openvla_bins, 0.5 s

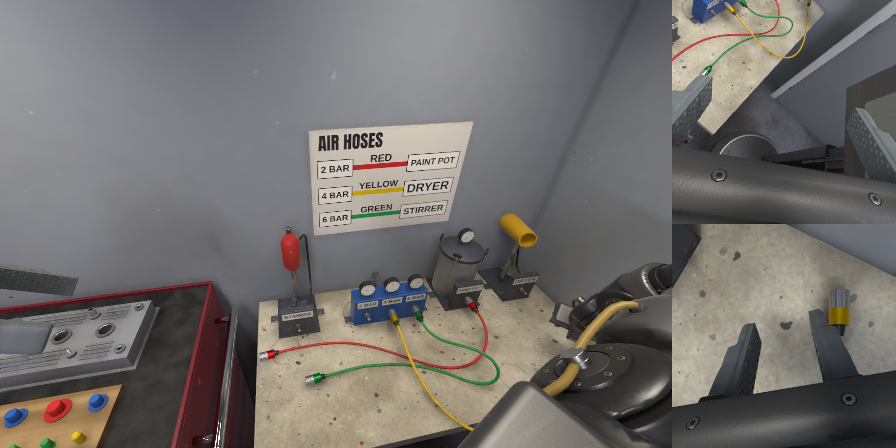R 613 272 760, 38 40 83, 79 33 -52, 41. L -253 72 254, 76 29 58, 56 14 -81, 110. Base. Camera 737, 0 -83 -56

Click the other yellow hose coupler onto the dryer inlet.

165 139 128 130 144 142 94 128 128 128 128 128 128 255 128 128 128
